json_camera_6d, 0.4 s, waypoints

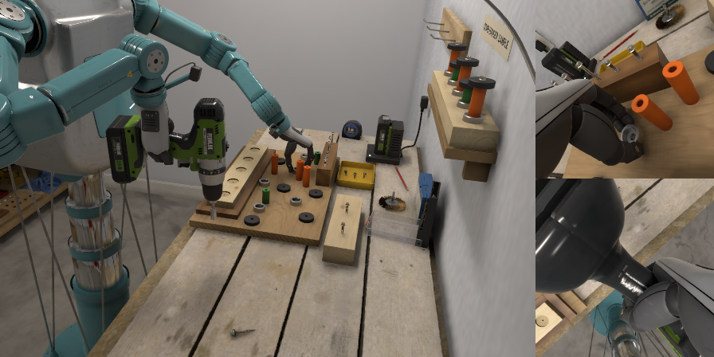R -204 -59 997, 7 29 96, -11 95 -28, 0, tips 15 58 109, 21 44 88, 5 37 78. L 94 -33 1460, -4 90 44, -96 10 -27, 27, tips 15 -25 125, 21 -67 126, 4 -67 126. Base. Camera 648, 3 -90 -44
{"right": {"position": [-0.204, -0.059, 0.997], "rotation": [0.991, 0.088, -0.098, -0.112, 0.954, -0.280], "gripper": 0.000, "thumb": [0.015, 0.058, 0.109], "index": [0.021, 0.044, 0.088], "middle": [0.005, 0.037, 0.078]}, "left": {"position": [0.094, -0.033, 1.460], "rotation": [0.286, 0.431, -0.856, -0.957, 0.096, -0.272], "gripper": 0.027, "thumb": [0.015, -0.025, 0.125], "index": [0.021, -0.067, 0.126], "middle": [0.004, -0.067, 0.126]}, "base": [0.000, 0.000, 0.000]}

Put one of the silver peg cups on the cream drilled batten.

{"right": {"position": [-0.204, -0.062, 0.995], "rotation": [0.992, 0.072, -0.105, -0.101, 0.948, -0.301], "gripper": 0.000, "thumb": [0.020, 0.090, 0.080], "index": [0.019, 0.033, 0.075], "middle": [0.006, 0.035, 0.069]}, "left": {"position": [0.093, -0.037, 1.459], "rotation": [0.286, 0.430, -0.856, -0.957, 0.096, -0.272], "gripper": 0.010, "thumb": [0.016, -0.041, 0.119], "index": [0.021, -0.057, 0.122], "middle": [0.004, -0.061, 0.124]}, "base": [0.000, 0.000, 0.000]}
